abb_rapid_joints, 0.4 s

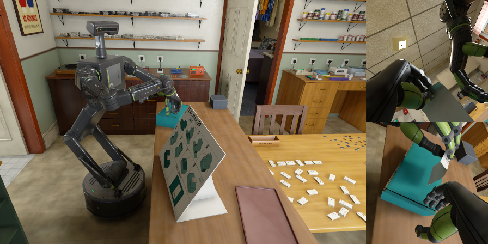R joints 81 34 -69 78 98 -81 -38, 538 -132 996, -3 -13 -99, 18 98 -13, 46, tips 15 16 124, 21 77 125, 4 78 125, -13 78 121, -28 80 109. L joints 59 22 -88 116 -51 -82 79, 517 -19 1067, 96 -6 -27, -26 19 -95, 0, tips 15 -42 124, 21 -56 125, 4 -52 125, -12 -50 121, -28 -51 109. Torso joints 414. Base. Camera 927 -1284 1538, -23 87 -44, 96 27 3
T_ROB_R: MoveAbsJ [81.2,34.4,-69.0,78.1,97.7,-81.0,-37.7], vmax, fine, tool0;
T_ROB_R: g_MoveTo 46.5;
T_ROB_R: Set_thumb [15.0,16.1,124.2];
T_ROB_R: Set_index [21.1,77.4,125.3];
T_ROB_R: Set_middle [4.3,77.8,125.3];
T_ROB_R: Set_ring [-12.9,78.4,121.1];
T_ROB_R: Set_little [-27.8,80.1,109.1];
T_ROB_L: MoveAbsJ [58.6,22.2,-87.9,116.4,-50.8,-82.0,78.6], vmax, fine, tool0;
T_ROB_L: g_MoveTo 0.0;
T_ROB_L: Set_thumb [14.9,-41.7,123.7];
T_ROB_L: Set_index [21.2,-55.7,124.8];
T_ROB_L: Set_middle [3.6,-52.4,124.9];
T_ROB_L: Set_ring [-12.5,-49.9,121.4];
T_ROB_L: Set_little [-27.9,-51.5,109.3];
Set_torso [414.3];
Set_base [0.0,0.0,0.0];

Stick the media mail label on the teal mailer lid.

T_ROB_R: MoveAbsJ [81.3,34.4,-69.0,78.1,97.7,-81.1,-37.6], vmax, fine, tool0;
T_ROB_R: Set_thumb [15.1,15.9,124.2];
T_ROB_R: Set_middle [4.3,77.2,125.3];
T_ROB_R: Set_ring [-12.9,77.9,121.1];
T_ROB_R: Set_little [-27.7,80.0,109.1];
T_ROB_L: MoveAbsJ [55.9,22.2,-90.5,115.0,-53.8,-82.9,81.6], vmax, fine, tool0;
T_ROB_L: g_MoveTo 0.2;
T_ROB_L: Set_thumb [14.3,-45.5,122.5];
T_ROB_L: Set_index [21.1,-54.4,124.4];
T_ROB_L: Set_middle [3.9,-51.3,124.6];
T_ROB_L: Set_ring [-12.5,-49.8,121.4];
T_ROB_L: Set_little [-27.9,-51.4,109.3];
Set_base [0.1,-0.1,0.0];
